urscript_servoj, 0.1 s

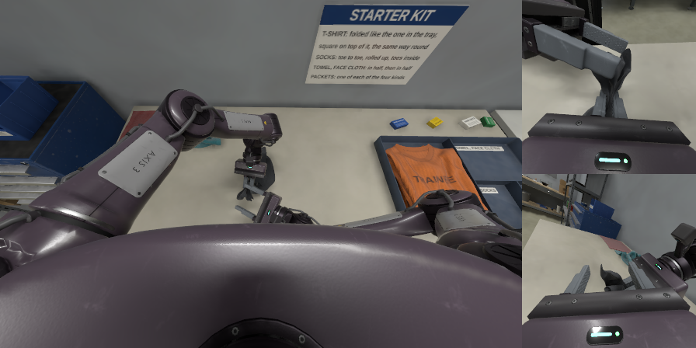R joints 38 43 -118 111 45 3 -173, 317 59 141, 49 86 -10, 79 -40 47, 71. L joints 81 -12 -138 49 -84 57 128, 360 50 81, -70 14 -70, 19 98 0, 10. Torso joints 843. Base. Head 0 63. Camera 119 -1 714, 45 0 -89, 0 -100 0
servoj([0.6695, 0.7496, -2.0534, 1.9319, 0.7812, 0.0608, -3.0225]) # right
rq_move(90) # right
servoj([1.4051, -0.2174, -2.4145, 0.8525, -1.4619, 0.9918, 2.2271]) # left
rq_move(233) # left
set_torso([0.843])
set_base([0.000, 0.000, 0.0000])
set_head([-0.0010, 1.0998])

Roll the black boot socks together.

servoj([0.6917, 0.7007, -2.0671, 1.8670, 0.7954, 0.0590, -3.0157]) # right
rq_move(130) # right
servoj([1.4061, -0.2170, -2.4136, 0.8538, -1.4626, 0.9918, 2.2272]) # left
rq_move(234) # left
set_base([0.000, 0.000, -0.0003])
set_head([0.0007, 1.0994])
